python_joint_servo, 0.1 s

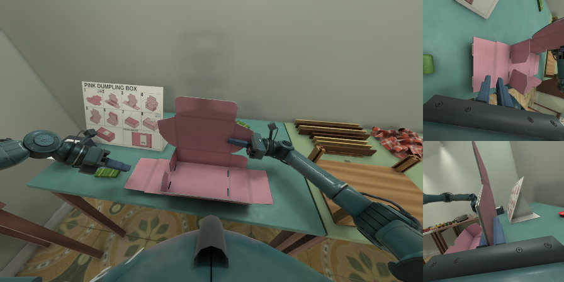R joints 37 35 -46 77 153 -60 -95, 513 -73 152, 9 98 17, 99 -8 -9, 2. L joints 94 83 -111 106 126 -50 -8, 421 306 102, 21 -63 -75, -27 -77 58, 14. Torso joints 374. Base. Head 0 42. Camera 113 0 509, 74 0 -67, 0 -100 0
right.servo_j([0.648, 0.613, -0.805, 1.338, 2.665, -1.042, -1.663])
right.gripper.move(0.002)
left.servo_j([1.632, 1.446, -1.936, 1.849, 2.193, -0.876, -0.140])
left.gripper.move(0.014)
torso.move(0.374)
base.move(0.000, 0.000, 0.000)
head.move(-0.001, 0.734)

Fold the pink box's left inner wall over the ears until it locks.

right.servo_j([0.615, 0.590, -0.740, 1.322, 2.666, -1.086, -1.668])
right.gripper.move(0.000)
left.servo_j([1.559, 1.456, -1.938, 1.658, 2.447, -0.991, -0.473])
head.move(-0.004, 0.734)
